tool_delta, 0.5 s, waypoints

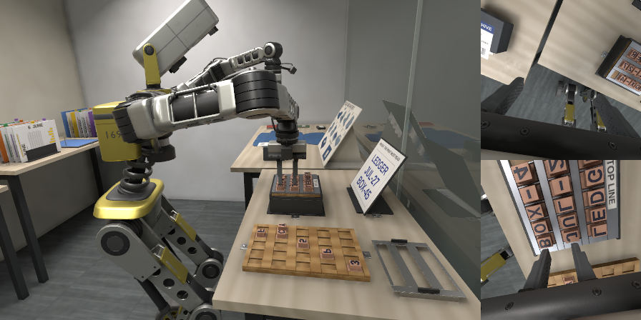R 130 313 821, 0 100 0, 98 0 -20, 33. L 132 115 1173, 0 100 0, 3 0 -100, 110. Base. Camera 1183, -2 28 96, 100 5 0

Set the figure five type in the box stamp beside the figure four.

R312540552500500500500 L500500500 B500500500
